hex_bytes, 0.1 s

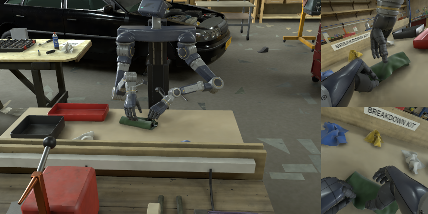R -144 857 1704, 33 94 6, -32 17 -93, 65, tips 13 2 125, 21 82 125, 4 81 126, -13 82 122, -27 84 110. L -80 903 1732, -48 87 -10, 45 34 82, 0, tips 14 -40 125, 17 -52 126, 6 -45 63, -10 -43 56, -22 -42 51. Base. Camera 1744, 0 43 90, 100 1 0

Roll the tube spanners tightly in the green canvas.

7F88088057EA7F27FC545800800800800800800800800800800800800800800800800800800800800800FFF800800800800800800800800800800800800800800800800800800
